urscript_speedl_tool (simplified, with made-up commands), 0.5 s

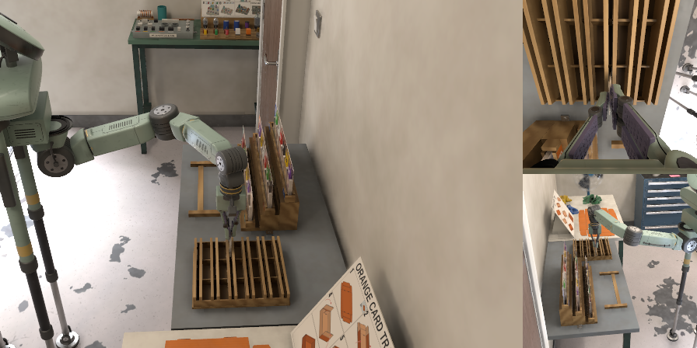R -49 1011 1258, 0 100 0, -100 0 -9, 5. Base. Camera 1108, 2 54 84, 100 -4 0

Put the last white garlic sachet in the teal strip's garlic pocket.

speedl(in_tool([-0.005, -0.002, -0.122, 0.00, 0.01, 0.00]), a=5)
rq_move(255)
set_base([0.000, 0.000, 0.000])
